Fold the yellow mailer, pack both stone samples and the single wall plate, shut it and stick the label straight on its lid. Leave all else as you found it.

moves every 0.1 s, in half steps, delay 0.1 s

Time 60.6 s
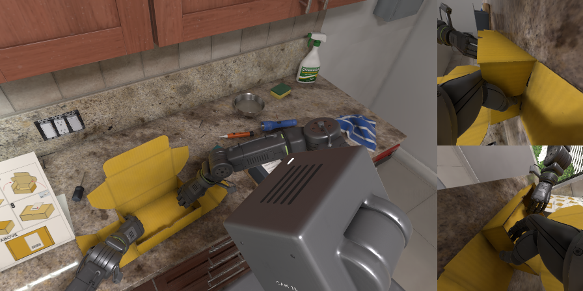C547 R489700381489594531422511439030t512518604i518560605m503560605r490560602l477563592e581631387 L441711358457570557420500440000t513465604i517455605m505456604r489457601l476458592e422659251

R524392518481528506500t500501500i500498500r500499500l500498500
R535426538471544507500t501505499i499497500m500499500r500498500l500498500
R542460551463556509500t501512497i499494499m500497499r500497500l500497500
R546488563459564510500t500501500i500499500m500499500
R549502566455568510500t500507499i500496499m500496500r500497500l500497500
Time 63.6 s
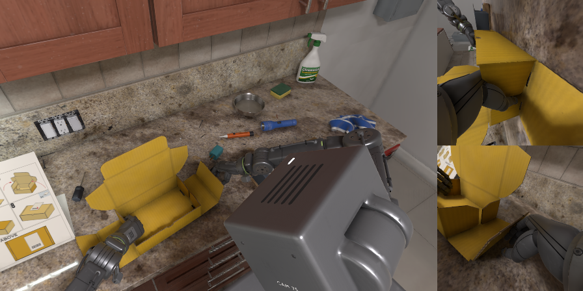C547 R508705401461589478420478556019t512523604i518556605m503555605r490553602l477554592e606636380 L441711358457570557420500440000t514465604i518455605m505456604r489458601l477459591e422659251

R462456470551464548500
R453464466548464550500t500501501i499503501
R446472463544462549500i500502501
R442482462539464546500i500501502
R440488460532464541500i500500502
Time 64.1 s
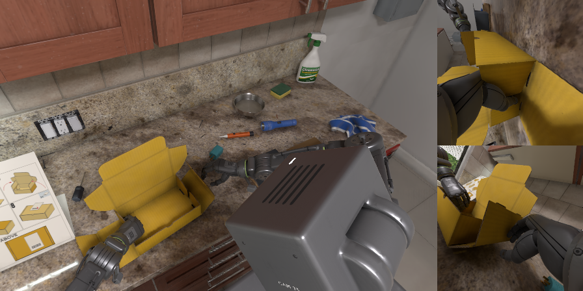C547 R501697396439579495423442524025t512521605i516561603m503557605r490558602l477559592e607638379 L441711358457570557420500440000t514465604i517455605m505456604r490458601l477460591e422659251

R442494462528470531500i501500502
R446500463522476520500i501500502
R455504467516488507500i501499501
R464506472509498496500i501498500
R476508478506506487500i501497500e490504502
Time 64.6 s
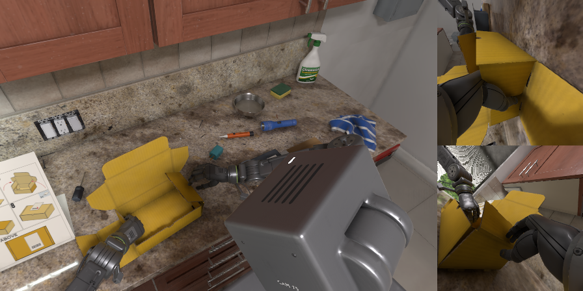C547 R490695390425566495434425498024t512522605i517560606m503557605r490558602l477559592e598643381 L441711358457570556420499440000t514465604i517455605m505456604r490458602l477459591e422659251

R482508481502506479500e496500501
R488512488502506475500i501498500e494494503
R490516492501502473500e493490505
R493520493500502476500
R495526495500500476500
